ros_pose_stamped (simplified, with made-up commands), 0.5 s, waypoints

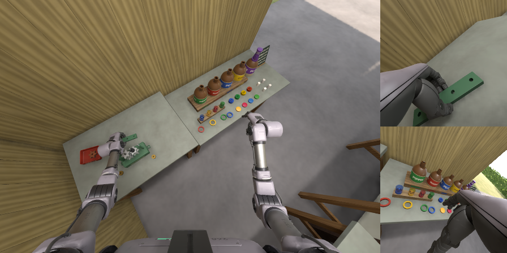R 514 -351 219, 0 0 -100, 100 0 0, 96, tips 15 -12 123, 26 105 124, 5 106 125, -16 106 122, -40 102 103. L 475 502 16, 7 -7 -100, -93 -35 -4, 32, tips 15 -22 125, 22 -69 126, 5 -69 125, -13 -68 122, -32 -66 110. Base. Camera 216 0 954, 36 0 -93, 0 -100 0
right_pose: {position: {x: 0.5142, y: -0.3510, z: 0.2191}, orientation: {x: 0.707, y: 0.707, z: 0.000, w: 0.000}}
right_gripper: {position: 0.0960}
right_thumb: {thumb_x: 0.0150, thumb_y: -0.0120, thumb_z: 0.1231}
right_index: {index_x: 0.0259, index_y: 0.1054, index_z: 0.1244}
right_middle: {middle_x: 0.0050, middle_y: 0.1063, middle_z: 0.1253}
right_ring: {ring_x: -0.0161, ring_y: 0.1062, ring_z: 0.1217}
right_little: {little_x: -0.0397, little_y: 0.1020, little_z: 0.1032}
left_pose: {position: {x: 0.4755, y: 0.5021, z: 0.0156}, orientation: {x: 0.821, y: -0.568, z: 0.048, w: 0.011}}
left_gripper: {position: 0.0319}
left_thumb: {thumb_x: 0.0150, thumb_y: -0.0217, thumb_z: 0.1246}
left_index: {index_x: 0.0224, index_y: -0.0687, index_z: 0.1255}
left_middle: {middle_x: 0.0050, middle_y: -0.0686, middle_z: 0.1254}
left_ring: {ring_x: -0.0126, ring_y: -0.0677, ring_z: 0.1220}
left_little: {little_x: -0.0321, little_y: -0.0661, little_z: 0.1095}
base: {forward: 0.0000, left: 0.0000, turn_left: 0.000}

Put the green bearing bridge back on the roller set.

right_pose: {position: {x: 0.5140, y: -0.3512, z: 0.2192}, orientation: {x: 0.707, y: 0.707, z: 0.000, w: 0.000}}
left_pose: {position: {x: 0.4747, y: 0.5016, z: 0.0304}, orientation: {x: 0.821, y: -0.568, z: 0.048, w: 0.011}}
left_gripper: {position: 0.0151}
left_thumb: {thumb_x: 0.0170, thumb_y: -0.0507, thumb_z: 0.1156}
left_index: {index_x: 0.0214, index_y: -0.0524, index_z: 0.1215}
left_middle: {middle_x: 0.0050, middle_y: -0.0593, middle_z: 0.1223}
left_ring: {ring_x: -0.0127, ring_y: -0.0646, ring_z: 0.1212}
left_little: {little_x: -0.0317, little_y: -0.0625, little_z: 0.1095}
base: {forward: -0.0001, left: 0.0001, turn_left: 0.000}
